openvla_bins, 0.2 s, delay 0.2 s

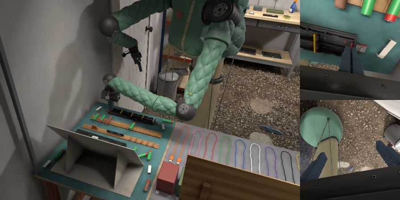R -94 -270 2003, 19 71 68, -36 -59 72, 110. L -253 51 1624, -6 82 57, -95 -23 23, 2. Base. Camera 1004, 6 -82 -57

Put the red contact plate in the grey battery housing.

128 128 128 128 128 128 255 128 128 128 128 128 128 41 128 128 128
